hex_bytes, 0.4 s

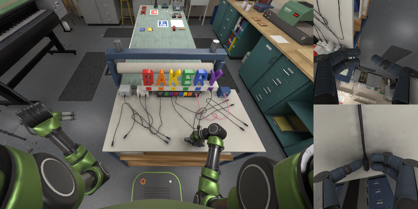R 253 831 249, -2 100 -5, 98 1 -20, 16, tips 0 -16 127, 12 17 129, -12 17 130. L -487 587 321, 12 87 49, -98 19 -10, 21, tips 0 20 130, 12 -18 131, -12 -18 131. Base. Head 0 55. Camera 830, 0 82 57, 100 0 0

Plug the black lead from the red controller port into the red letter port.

800800800800800800E1D80083180F8007BD8068007C17FD800800800800800800D64800800800800800800800800800800800800800800
